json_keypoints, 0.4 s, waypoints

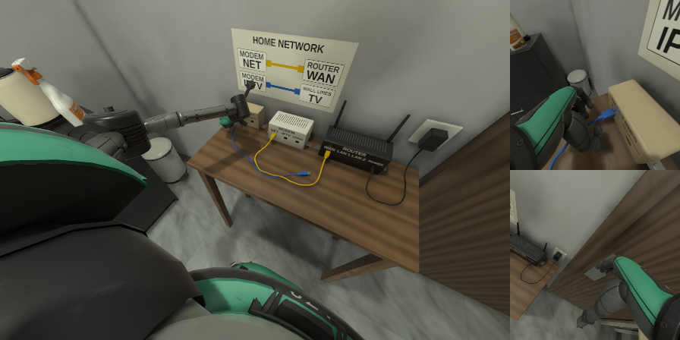R 458 -381 518, 0 0 -100, 100 0 0, 96, tips 15 -12 123, 21 106 124, 4 106 125, -13 107 122, -28 104 102. L 613 430 37, 45 0 -89, -1 -100 0, 24, tips 17 -20 106, 16 -74 108, 6 -43 74, -10 -40 66, -22 -39 60. Base. Head 29 48. Camera 108 38 520, 51 32 -80, 48 -88 -4
{"right": {"points": [457.9, -381.9, 637.5, 399.9, -381.5, 517.6, 515.9, -381.2, 517.5], "thumb": [14.9, -12.0, 123.1], "index": [21.1, 105.6, 124.2], "middle": [3.9, 106.3, 125.3], "ring": [-12.5, 106.7, 121.6], "little": [-28.2, 104.4, 102.2]}, "left": {"points": [558.5, 430.2, 144.4, 612.7, 408.0, 37.4, 613.1, 451.7, 37.5], "thumb": [16.7, -19.9, 106.4], "index": [16.3, -74.1, 107.8], "middle": [6.4, -43.1, 74.5], "ring": [-9.6, -39.8, 65.9], "little": [-21.6, -39.3, 59.7]}, "base": [0.0, 0.0, 0.000], "head": [0.501, 0.846]}

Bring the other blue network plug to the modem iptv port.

{"right": {"points": [457.6, -382.0, 637.6, 399.6, -381.6, 517.6, 515.6, -381.3, 517.6]}, "left": {"points": [523.5, 402.6, 175.6, 575.3, 375.2, 68.7, 580.1, 418.5, 68.7], "thumb": [16.6, -20.1, 106.5], "index": [16.9, -73.9, 107.9], "middle": [6.4, -43.1, 74.6], "ring": [-9.7, -39.8, 66.0], "little": [-21.4, -39.3, 59.8]}}
